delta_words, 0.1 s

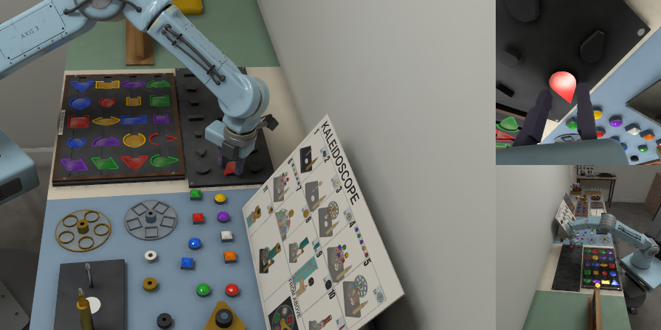R 45 839 901, 0 100 0, 82 0 -57, 35. Base. Camera 1672, 6 68 73, 100 -8 0

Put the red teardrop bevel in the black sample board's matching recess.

R down 2 tipaway 0
